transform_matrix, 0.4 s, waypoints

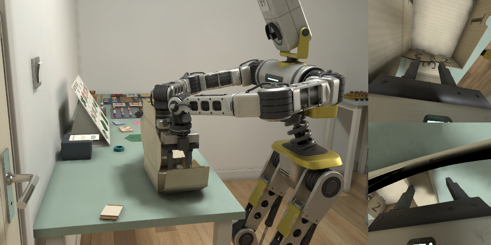R 504 -80 74, 1 0 -100, -2 -100 0, 80. L 499 136 77, 1 0 -100, -100 -1 -1, 47. Base. Camera 799 1144 497, -29 -93 -25, -96 29 3
right matrix: 1.000 -0.022 0.008 0.504 -0.022 -1.000 0.003 -0.080 0.008 -0.003 -1.000 0.074; gripper: 0.080
left matrix: 0.014 -1.000 0.005 0.499 -1.000 -0.014 -0.004 0.136 0.004 -0.005 -1.000 0.077; gripper: 0.047
base: 0.000 0.000 0.000

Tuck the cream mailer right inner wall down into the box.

right matrix: 1.000 -0.022 0.016 0.507 -0.022 -1.000 -0.001 -0.074 0.016 0.001 -1.000 0.044; gripper: 0.052
left matrix: 0.013 -1.000 -0.017 0.501 -1.000 -0.013 -0.001 0.137 0.000 0.017 -1.000 0.059; gripper: 0.048
